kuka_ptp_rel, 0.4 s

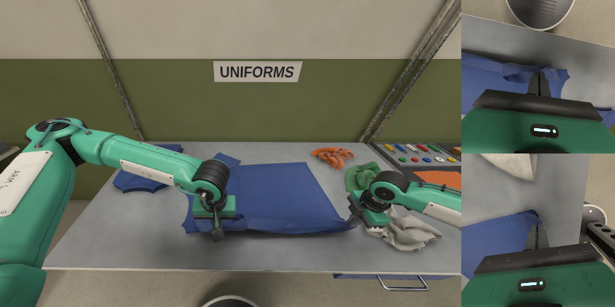R joints 67 87 -84 123 79 -77 -52, 406 -446 879, -1 -1 -100, -100 0 1, 3. L joints 94 25 -98 131 -91 84 -74, 362 42 963, 0 1 -100, 0 100 1, 2. Torso joints 635. Base. Head 0 40. Camera 139 -2 1436, 77 0 -64, 0 -100 0

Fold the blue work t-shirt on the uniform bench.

R: PTP_REL {A1 2.06, A2 -1.81, A3 -2.19, A4 -2.09, A5 1.61, A6 -1.85, A7 -0.59}
R: GRIP(1.9)
L: PTP_REL {A1 -0.05, A2 -0.12, A3 -2.08, A4 -0.39, A5 -1.35, A6 -1.60, A7 -0.22}
L: GRIP(0.0)
